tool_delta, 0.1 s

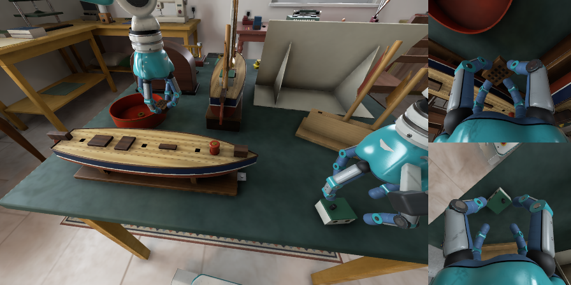R 229 241 128, -1 100 1, -5 -1 100, 61, tips 0 -37 123, 37 0 123, 0 37 123, -37 0 123. L -132 214 364, 0 100 0, 25 0 97, 38, tips 0 25 122, 24 0 122, 0 -26 122, -18 0 119. Base. Head 12 44. Camera 319, 0 70 72, 100 0 0

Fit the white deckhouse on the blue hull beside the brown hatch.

R500500508500500500499t500500500i500500500m500500500r500500500 L500500500500500500486t500470481i460500470m500543468r530500479 B500500500
